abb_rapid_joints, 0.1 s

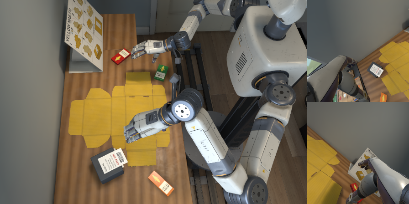R joints 18 52 -49 132 -13 -71 66, 496 -205 178, 45 -8 -89, 89 3 45, 96, tips 15 -12 123, 21 106 124, 4 106 125, -13 107 122, -28 104 102. L joints 81 61 -48 113 71 -98 44, 526 293 451, 0 0 -100, -100 0 0, 96, tips 15 12 123, 21 -106 124, 4 -106 125, -13 -107 122, -28 -104 102. Torso joints 764. Camera 568 620 1256, -8 -47 -88, -100 8 5
T_ROB_R: MoveAbsJ [17.8,51.5,-48.8,132.4,-12.7,-71.3,65.7], vmax, fine, tool0;
T_ROB_R: g_MoveTo 96.0;
T_ROB_R: Set_thumb [15.0,-12.1,123.1];
T_ROB_R: Set_index [21.1,105.7,124.2];
T_ROB_R: Set_middle [4.0,106.4,125.3];
T_ROB_R: Set_ring [-12.5,106.8,121.6];
T_ROB_R: Set_little [-28.1,104.4,102.2];
T_ROB_L: MoveAbsJ [81.1,60.5,-48.0,113.4,70.9,-98.1,43.6], vmax, fine, tool0;
T_ROB_L: g_MoveTo 96.0;
T_ROB_L: Set_thumb [15.1,12.0,123.1];
T_ROB_L: Set_index [21.1,-105.7,124.2];
T_ROB_L: Set_middle [4.0,-106.2,125.3];
T_ROB_L: Set_ring [-12.5,-106.9,121.5];
T_ROB_L: Set_little [-28.1,-104.4,102.2];
Set_torso [763.5];

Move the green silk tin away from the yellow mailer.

T_ROB_R: MoveAbsJ [13.4,49.2,-47.6,131.9,-6.7,-80.3,71.5], vmax, fine, tool0;
T_ROB_R: Set_thumb [14.9,-12.0,123.1];
T_ROB_R: Set_index [21.1,105.6,124.3];
T_ROB_R: Set_middle [3.9,106.3,125.3];
T_ROB_R: Set_ring [-12.6,106.7,121.6];
T_ROB_R: Set_little [-28.1,104.3,102.2];
